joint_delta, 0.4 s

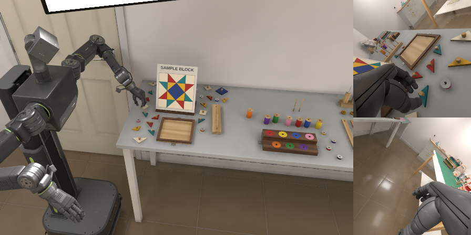R joints 103 114 -89 118 -99 68 -163, 356 -529 216, 0 1 -100, 98 -21 0, 81, tips 13 -10 103, 18 89 104, 3 90 105, -11 90 102, -24 88 86. L joints 75 90 -97 136 43 -48 53, 398 292 79, 1 1 -100, -98 17 0, 16, tips 13 -25 105, 20 -54 105, 5 -54 105, -9 -34 56, -18 -32 50. Torso joints 737. Base. Camera 843 -1091 1200, -12 75 -65, 99 15 -1

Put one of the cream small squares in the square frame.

R500501494486506492485500t500500500 L502492502508494484512499t500500500i500500500m500500500r500501500l500500500 B501545499
